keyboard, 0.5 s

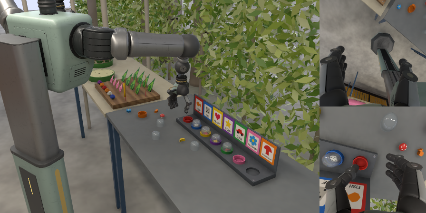R 96 690 1441, -4 100 3, -72 -5 69, 66, tips 0 -43 145, 23 40 146, 0 40 146, -23 40 146. L -496 320 1503, 0 100 -1, 83 -1 -56, 126, tips 0 76 145, 23 -74 147, 0 -74 147, -23 -74 147. Base. Camera 780, -1 43 90, 100 2 0

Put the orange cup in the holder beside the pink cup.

R> a103 r5 w39 e10 x1
